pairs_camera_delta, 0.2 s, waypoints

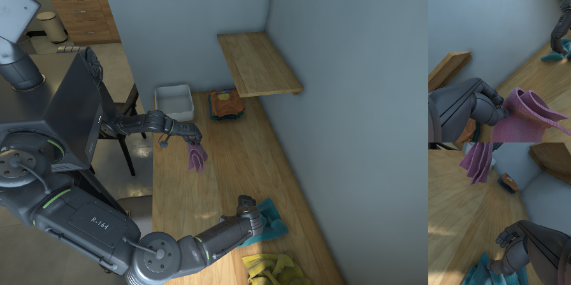R 101 261 806, -2 62 78, 15 -77 62, 34, tips 13 16 104, 18 63 105, 3 63 105, -10 63 102, -23 64 92. L -75 1 882, 26 56 79, -94 32 8, 2, tips 14 -30 105, 19 -46 107, 5 -44 106, -11 -38 102, -23 -40 92. Base. Camera 864, 2 -62 -78

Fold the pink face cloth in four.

R: position x=+0 y=+0 z=+0 grip=-1 thumb thumb_x=+0 thumb_y=+1 thumb_z=+0 index index_x=+0 index_y=-1 index_z=+0 middle middle_x=+0 middle_y=+0 middle_z=-1 ring ring_x=+0 ring_y=+0 ring_z=+0 little little_x=+0 little_y=+0 little_z=+0 | L: position x=+0 y=-4 z=+3 rotation rx=+0.2 ry=+0.0 rz=-0.1 grip=-2 thumb thumb_x=+4 thumb_y=-35 thumb_z=-20 index index_x=-3 index_y=+24 index_z=-11 middle middle_x=+0 middle_y=+11 middle_z=-6 ring ring_x=+1 ring_y=+0 ring_z=+0 | base forward=+0 left=+0 turn_left=+0.0
